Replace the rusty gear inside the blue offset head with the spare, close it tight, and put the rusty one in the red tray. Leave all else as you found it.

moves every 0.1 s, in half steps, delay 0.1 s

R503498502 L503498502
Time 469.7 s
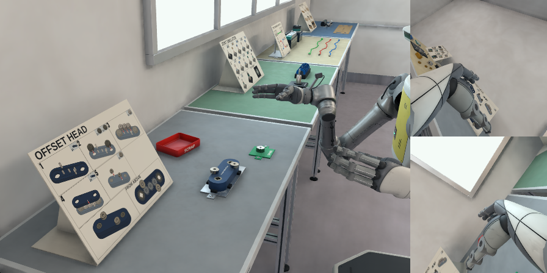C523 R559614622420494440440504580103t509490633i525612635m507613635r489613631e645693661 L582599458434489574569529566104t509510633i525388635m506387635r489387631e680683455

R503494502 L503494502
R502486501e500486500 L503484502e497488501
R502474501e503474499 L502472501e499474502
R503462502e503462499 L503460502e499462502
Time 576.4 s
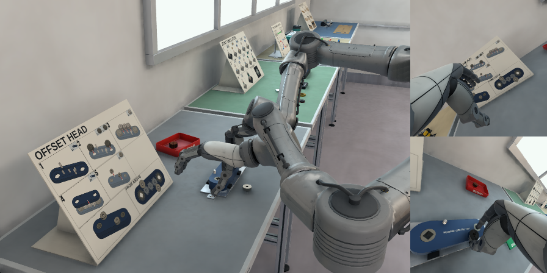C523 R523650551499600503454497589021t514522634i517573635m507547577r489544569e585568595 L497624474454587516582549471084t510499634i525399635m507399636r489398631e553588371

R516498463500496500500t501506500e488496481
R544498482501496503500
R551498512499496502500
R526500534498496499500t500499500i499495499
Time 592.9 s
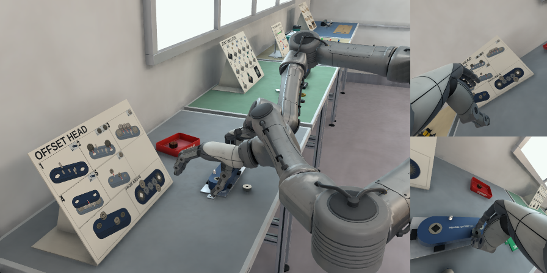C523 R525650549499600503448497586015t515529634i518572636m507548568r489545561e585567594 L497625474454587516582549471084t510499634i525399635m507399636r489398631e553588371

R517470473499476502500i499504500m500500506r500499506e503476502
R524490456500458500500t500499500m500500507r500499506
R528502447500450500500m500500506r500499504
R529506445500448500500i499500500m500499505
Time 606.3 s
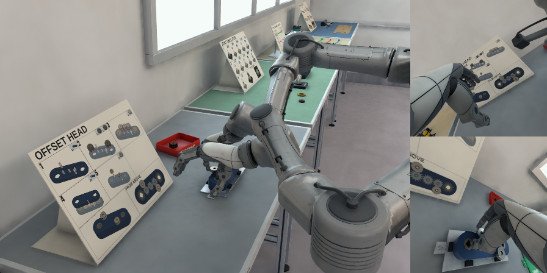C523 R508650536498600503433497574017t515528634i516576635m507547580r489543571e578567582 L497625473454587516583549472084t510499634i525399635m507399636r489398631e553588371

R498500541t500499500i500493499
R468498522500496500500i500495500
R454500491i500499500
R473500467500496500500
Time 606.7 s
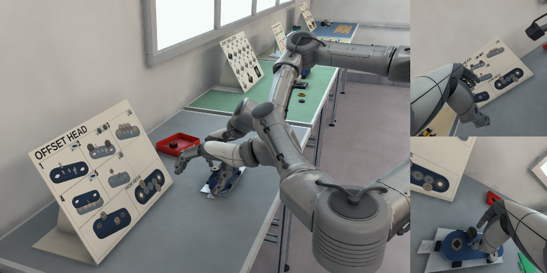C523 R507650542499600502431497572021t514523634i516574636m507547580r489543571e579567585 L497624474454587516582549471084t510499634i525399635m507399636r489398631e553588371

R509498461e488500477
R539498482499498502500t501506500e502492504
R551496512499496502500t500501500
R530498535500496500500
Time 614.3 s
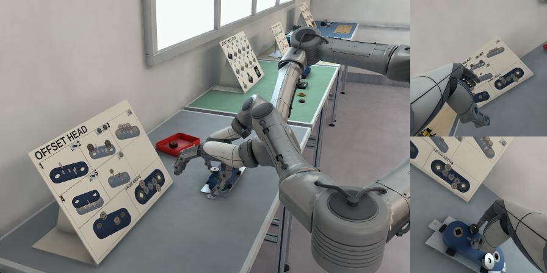C523 R510651542498600501407498537016t515528634i517575635m507547580r489543571e586565597 L497625474454587516582549471084t510499634i525399635m507399636r489398631e553588371

R490498459500496500500
R526500469t501507499
R544498496499498502500t501506499
R541498532499498502500t500502500i499500500
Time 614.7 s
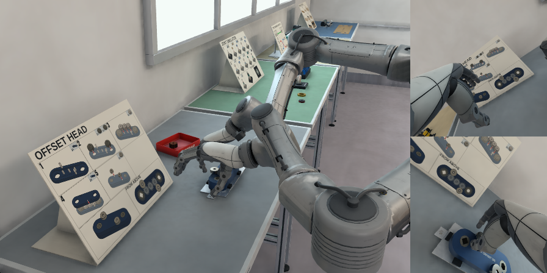C523 R507651536498600501406498535018t515526634i517574635m507547580r489543571e583565592 L497625473454587516582549471084t510499634i525399635m507399636r489398631e553588371

R514498543500498500500t500500501i499499500e518494525
R481500535501498498500i499492499e502498504
R462498505500496500500t500499500i500493499e486500480
R465500469i500498499e475506464
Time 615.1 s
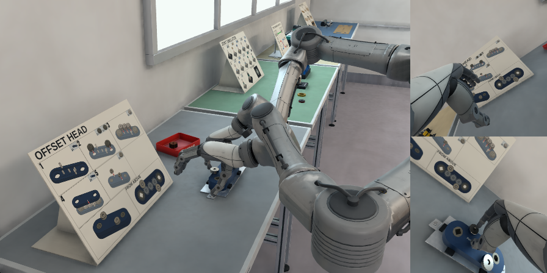C523 R509651542498600501406497533017t515527635i516575636m507547580r489543571e587564597 L497624474454587516582549471084t510499634i525399635m507399636r489398631e553588371

R487498467500498500500
R514498488t501508499i500501500
R524498510t501507499
R517498510
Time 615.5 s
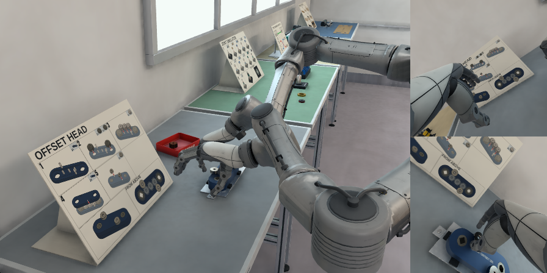C523 R506651538498600501405498531018t514525634i516573635m507547580r489543571e584564594 L497625473454587516582549471084t510499634i525399635m507399636r489398631e553588371

Rt500501500
Rt500499500
hold
Rt500502500i500497500
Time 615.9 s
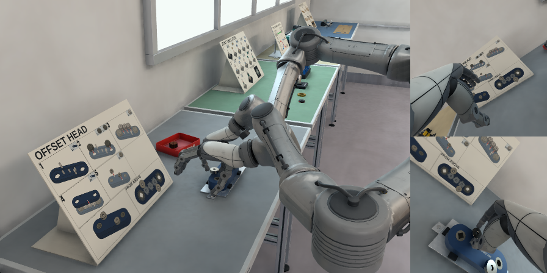C523 R508651539498600501405498531016t515528634i516574635m507547580r489543571e585564595 L497625474454587516582549471084t510499634i525399635m507399636r489398631e553588371

Rt501504500i500496500
Ri500496500
Rt500499500i500495500
Rt500501500i500499500
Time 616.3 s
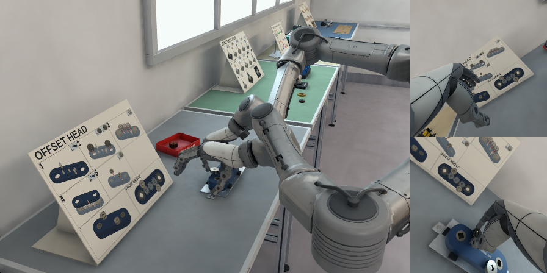C523 R508651539498600501405498531013t515530634i516571636m507547580r489543571e585564595 L497625474454587516582549471084t510499634i525399635m507399636r489398631e553588371

Rt501507498i501493498m500500499r500500499
Rt501515496i502488496m500500497r501500497
Rt501518495i502484495
R503498502500512500500t501517495m500500497r500500497
R502498501500534500500t501516495m500500497r500500497
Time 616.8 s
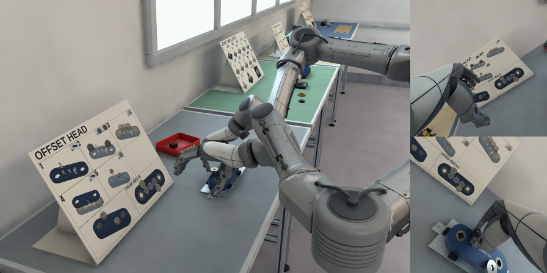C523 R508651539498600501406498533010t515531634i517569635m507547577r490543569e585564595 L497625474454587516582549471084t510499634i525399635m507399636r489398631e553588371

R502498501500554500500t501516495m500500497r500500497e471508455
R503496499502566501500t501516495m500500497r500500497
R503496499502568501500t501516496m500500497r500501497
R503498499500564500500t501516496m500500497r500501497
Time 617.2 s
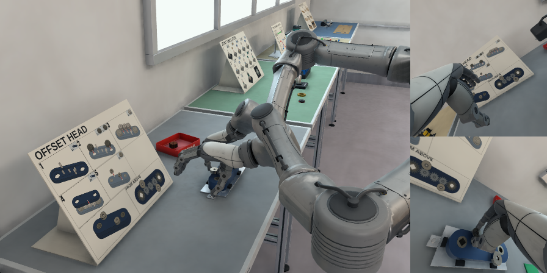C523 R508651539498600502427498568010t516532633i517569635m507547573r489543565e581566588 L497625473454587516582549471084t510499634i525399635m507399636r489398631e553588371

R504498500501546498500t501516496m500500497r500501497e480510460
R504496500503522499500t501516495m500500497
Rt501516495m500501497r500501498
Rt501516495
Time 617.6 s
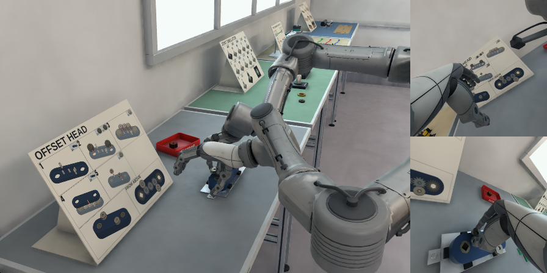C523 R508651539499600502448497585009t516532634i517569635m507547569r489545561e577568580 L497625474454587516582549471084t510499634i525399635m507399636r489398631e553588371

Rt501515495r500502499
Rt500508498i501492498r500501500
R502498501500502500500t500500501i500499500m500499501r500499501
Rt500499500i500501500
hold
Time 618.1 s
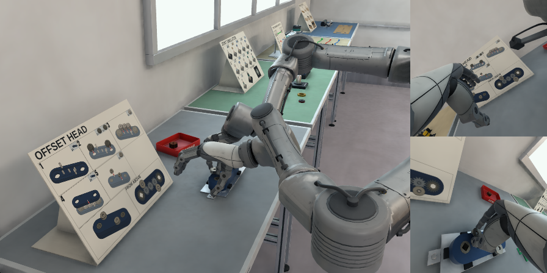C523 R508651539499600503448497585011t515531634i517570635m507548569r489545561e576568580 L497625474454587516582549471084t510499634i525399635m507399636r489398631e553588371

Rt500500499i500501499
Rt500499500i500501500
R503482502t499495500i500505500
R503452502t499491500i500509500m500500505r500499505
R511432516501496503500t498489500i499511500m500500507r500499506
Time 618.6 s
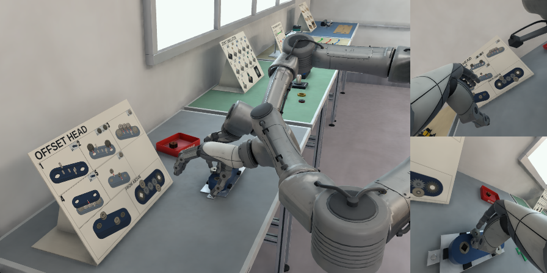C523 R508648539499600503448497586016t515528634i517574635m507547569r489545562e577568580 L497625474454587516582549471084t510499634i525399635m507399636r489398631e553588371

R531428542506490506500t498489500i499512500m500499508r500499506e529448548
R548442571510484511500t498489500i499511500m500500506r500500505e547450573
R559464592513482513500t498489500i500511500r500500504e561466588
R564478602513480513500t498489500i500511500m500501502e572478593
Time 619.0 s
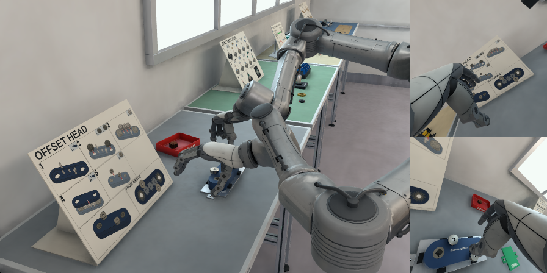C523 R515635550492599508441489580037t513514634i516588635m507546578r489544569e583557591 L497625474454587516582549471084t510499634i525399635m507399636r489398631e553588371

R566482603513478513500t499491500i501509500e583486595
R567482602513478513500i500505500e592490591
R569482603514480516500m500500501e603492588
R569484603514480516500e612496582
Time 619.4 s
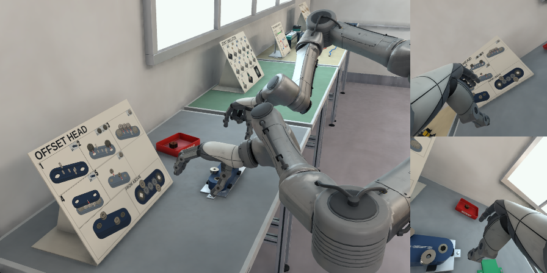C523 R529630573480597516431474568053t511504634i516598635m507547580r489544571e602553611 L497625474454587516582549471084t510499634i525399635m507399636r489398631e553588371

R569484603515480514500e624500577
R567484602513480513500e631502565
R565486598513480513500e636502554
R556486585512482512500e625502541
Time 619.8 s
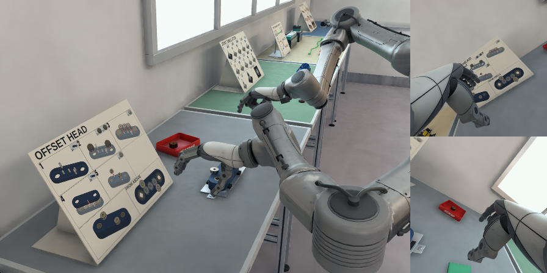C523 R542626595467592522425460553053t511503634i516599635m507547580r489544571e629552628 L497625474454587516582549471084t510499634i525399635m507399636r489398631e553588371

R547488573510486511500e607502528
R533492550506490509500e572500513
R514498523
hold
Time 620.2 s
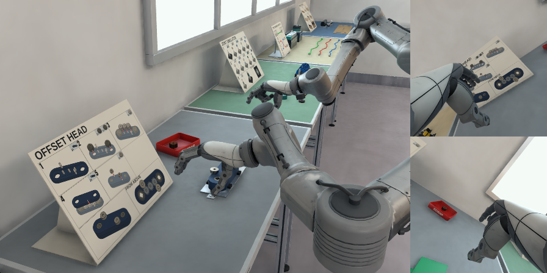C523 R551624608458588524424452543053t511503634i516599635m507547580r489544571e652552634 L497624474454587516582549471084t510499634i525399635m507399636r489398631e553588371

hold
hold
hold
hold
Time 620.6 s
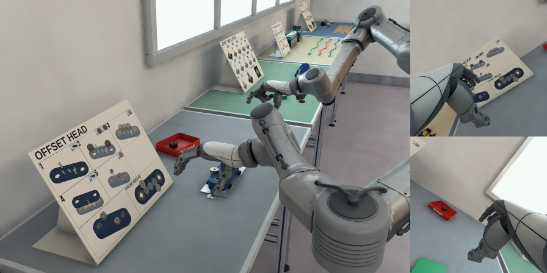C523 R551624608458588524424452543053t511503634i516599635m507547580r489544571e653552634 L497625474454587516582549471084t510499634i525399635m507399636r489398631e553588371

R502496497
hold
hold
hold
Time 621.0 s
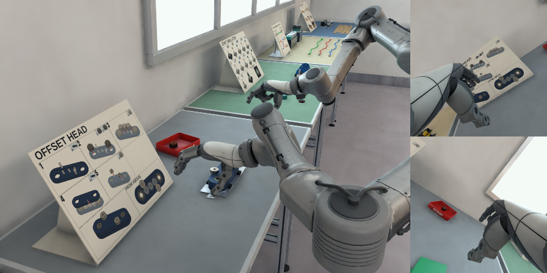C523 R551624608458588524424452543053t511503634i516599635m507547580r489544571e653552634 L497625474454587516582549471084t510499634i525399635m507399636r489398631e553588371

hold
hold
hold
hold
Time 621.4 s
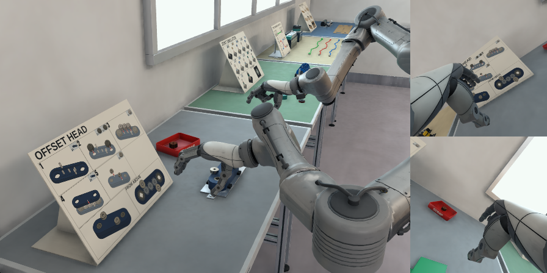C523 R551624608458588524424452543053t511503634i516599635m507547580r489544571e653552634 L497625474454587516582549471084t510499634i525399635m507399636r489398631e553588371

hold
hold
hold
hold
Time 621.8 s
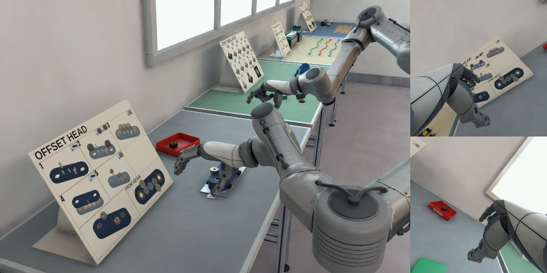C523 R551624608458588524424452543053t511503634i516599635m507547580r489544571e653552634 L497625474454587516582549471084t510499634i525399635m507399636r489398631e553588371

done
